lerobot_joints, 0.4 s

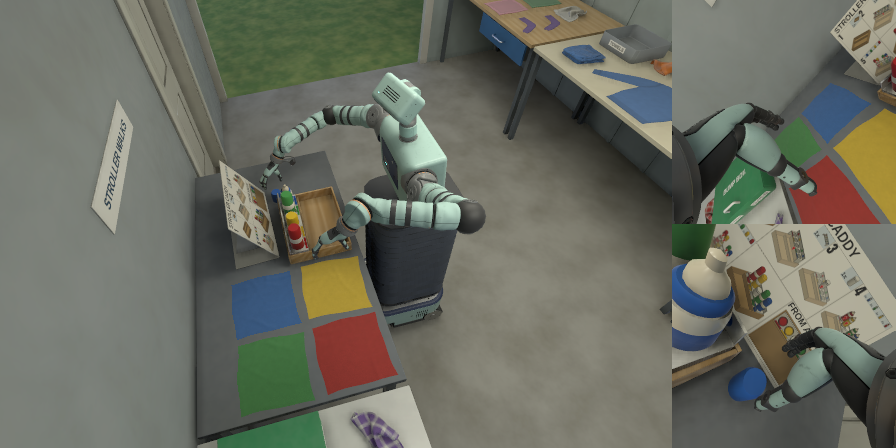R joints 47 61 -42 92 79 -63 33, 569 -288 113, 0 0 -100, 94 35 0, 73, tips 13 -3 105, 17 82 106, 4 82 106. L joints 30 125 -10 117 127 -66 48, 415 378 397, 0 0 -100, -100 0 0, 81, tips 13 10 103, 18 -89 104, 3 -90 105. Torso joints 274. Base. Camera 499 1064 1356, -10 -63 -77, -97 23 -7
{"right_j1.pos": 46.8, "right_j2.pos": 61.4, "right_j3.pos": -42.4, "right_j4.pos": 91.7, "right_j5.pos": 79.1, "right_j6.pos": -62.9, "right_j7.pos": 33.0, "right_grip.pos": 90, "right_thumb_x.pos": 12.8, "right_thumb_y.pos": -3.0, "right_thumb_z.pos": 104.6, "right_index_x.pos": 17.5, "right_index_y.pos": 82.1, "right_index_z.pos": 105.6, "right_middle_x.pos": 3.8, "right_middle_y.pos": 82.2, "right_middle_z.pos": 105.6, "left_j1.pos": 29.8, "left_j2.pos": 124.6, "left_j3.pos": -10.4, "left_j4.pos": 116.7, "left_j5.pos": 127.0, "left_j6.pos": -65.6, "left_j7.pos": 48.2, "left_grip.pos": 100, "left_thumb_x.pos": 12.7, "left_thumb_y.pos": 10.4, "left_thumb_z.pos": 103.3, "left_index_x.pos": 17.8, "left_index_y.pos": -89.0, "left_index_z.pos": 104.3, "left_middle_x.pos": 3.4, "left_middle_y.pos": -89.5, "left_middle_z.pos": 105.2, "t1.pos": 274.2, "forward.pos": 0.0, "left.pos": 0.0, "turn_left.pos": 0.0}

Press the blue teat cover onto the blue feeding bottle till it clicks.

{"right_j1.pos": 45.4, "right_j2.pos": 60.0, "right_j3.pos": -42.8, "right_j4.pos": 90.2, "right_j5.pos": 77.2, "right_j6.pos": -60.8, "right_j7.pos": 31.7, "right_grip.pos": 90, "right_thumb_x.pos": 12.8, "right_thumb_y.pos": -3.9, "right_thumb_z.pos": 104.6, "right_index_x.pos": 17.4, "right_index_y.pos": 82.0, "right_index_z.pos": 105.6, "right_middle_x.pos": 3.8, "right_middle_y.pos": 82.2, "right_middle_z.pos": 105.6, "left_j1.pos": 29.7, "left_j2.pos": 124.6, "left_j3.pos": -10.3, "left_j4.pos": 116.7, "left_j5.pos": 127.0, "left_j6.pos": -65.6, "left_j7.pos": 48.2, "left_grip.pos": 100, "left_thumb_x.pos": 12.7, "left_thumb_y.pos": 10.4, "left_thumb_z.pos": 103.3, "left_index_x.pos": 17.8, "left_index_y.pos": -89.1, "left_index_z.pos": 104.3, "left_middle_x.pos": 3.4, "left_middle_y.pos": -89.5, "left_middle_z.pos": 105.2, "t1.pos": 274.1, "forward.pos": 0.0, "left.pos": 0.0, "turn_left.pos": 0.0}
